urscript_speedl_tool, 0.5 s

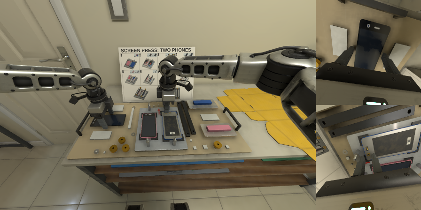R 40 353 372, 0 100 0, 4 0 -100, 20. L -237 382 333, 0 100 0, -4 0 100, 82. Base. Camera 1229, 0 66 75, 100 0 0

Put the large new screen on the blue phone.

speedl(in_tool([0.000, 0.000, -0.009, 0.00, 0.00, 0.00]), a=5) # right
rq_move(208) # right
speedl(in_tool([0.000, 0.000, -0.011, 0.00, 0.00, 0.00]), a=5) # left
rq_move(97) # left
set_base([0.000, 0.000, 0.000])
